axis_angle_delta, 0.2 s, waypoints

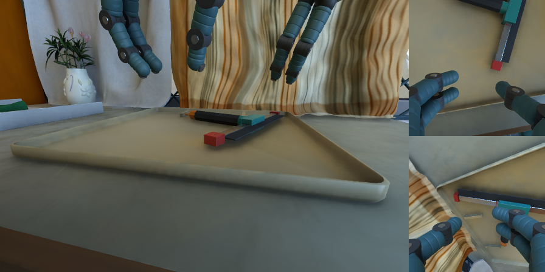R 488 -143 108, 47 10 -88, -74 59 -32, 39, tips 0 -27 145, 12 26 146, -12 32 148. L 383 38 108, 22 -14 -97, -44 -90 3, 45, tips 0 32 145, 12 -30 147, -12 -30 147. Base. Head 0 16. Camera 177 0 81, 96 0 -28, 0 -100 0

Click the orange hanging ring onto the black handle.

right position: 0.1 -1.3 1.1; rotation: 0.85 0.51 0.17 3.0; gripper: 3.7; thumb: 0.0 0.0 0.0; index: 0.0 0.1 0.0; middle: 0.0 -0.5 -0.1
left position: 0.1 0.0 0.1; rotation: -0.71 0.71 0.00 0.7; gripper: 4.5; thumb: 0.0 0.0 0.0; index: 0.0 0.0 0.0; middle: 0.0 -0.1 0.0
